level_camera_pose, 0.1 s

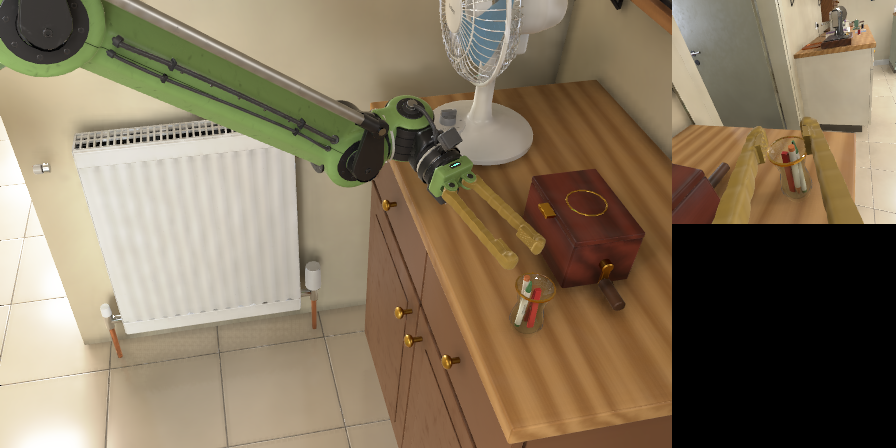R 251 654 688, 56 22 -80, -82 1 -58, 36. Camera 784, 0 66 75, 100 0 0
R563664422556522420418501442036

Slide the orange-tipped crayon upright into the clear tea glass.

R559656427556521420418500442048
